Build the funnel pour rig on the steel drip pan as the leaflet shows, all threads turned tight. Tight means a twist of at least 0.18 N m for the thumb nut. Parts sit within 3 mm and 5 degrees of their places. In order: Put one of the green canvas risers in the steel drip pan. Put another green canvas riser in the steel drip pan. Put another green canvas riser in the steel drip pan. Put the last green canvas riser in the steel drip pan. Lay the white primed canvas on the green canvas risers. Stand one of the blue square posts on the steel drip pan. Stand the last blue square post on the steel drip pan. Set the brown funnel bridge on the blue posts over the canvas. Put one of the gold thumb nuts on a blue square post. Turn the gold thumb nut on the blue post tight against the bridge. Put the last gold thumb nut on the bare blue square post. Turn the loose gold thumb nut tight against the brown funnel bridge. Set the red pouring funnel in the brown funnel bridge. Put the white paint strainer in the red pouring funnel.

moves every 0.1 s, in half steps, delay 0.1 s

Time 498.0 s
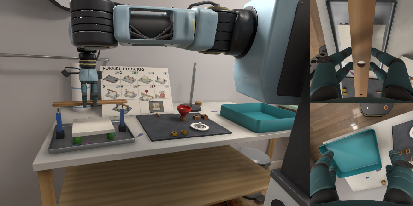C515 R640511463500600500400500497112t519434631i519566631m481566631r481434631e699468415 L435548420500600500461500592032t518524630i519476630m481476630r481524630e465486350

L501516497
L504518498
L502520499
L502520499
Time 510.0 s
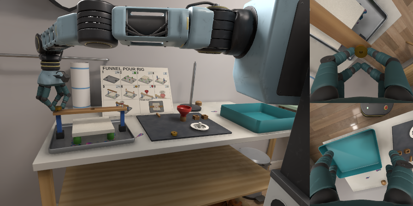C515 R640511463500600500400500497112t519434631i519566631m481566631r481434631e699468415 L405550410500600500451500413021t518517631i519481631m481493628r481506627e463484362

hold
hold
L503500501500526500500
L507500506500556500500
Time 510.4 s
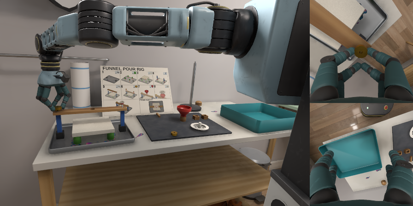C515 R640511463500600500400500497112t519434631i519566631m481566631r481434631e699468416 L405550411500600500444500417021t518517631i519481631m481493628r481506627e463484362

L513500510500590500500e501504502
L517500510500616500500e501506497
L519500509500632500500e501504493
L522500506501636502500e501504487
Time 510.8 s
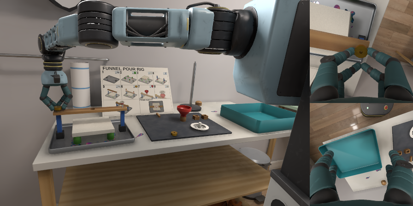C515 R640511463500600500400500497112t519434631i519566631m481566631r481434631e699468416 L407550412501600500407500462021t518518631i519481631m481493628r481506627e463485362

L523500498501638502500e502504479
L524500496500638500500e505504476
L522500490500638500500e503504477
L520500487500638500500
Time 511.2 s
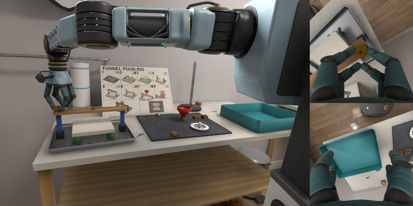C515 R640511463500600500400500497112t519434631i519566631m481566631r481434631e699468416 L411550412500600500410500544021t518518631i519481631m481493628r481506627e464485358

L518500481500638500500
L515500480500638500500
L510500478500638500500e506504478
L507500475500638500500e503508481
